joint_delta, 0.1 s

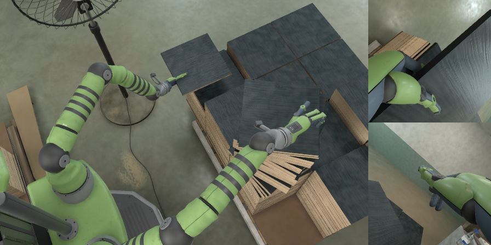R joints -4 47 22 51 109 -33 -148, 932 -161 1216, 48 -9 -87, 88 13 47, 0, tips 73 112 91, 22 79 122, 5 84 130. L joints 40 70 8 82 1 -35 121, 767 563 663, 99 10 -6, 9 -38 92, 14, tips 16 -34 148, 23 -66 145, 6 -60 145. Torso joints 449. Camera 410 -478 2505, 11 39 -91, 90 -44 -8

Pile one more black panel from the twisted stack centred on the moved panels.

R500500500501500500501500t500500500i500500499m500500500 L514549509457471490509486t498477496i498522493m500515494
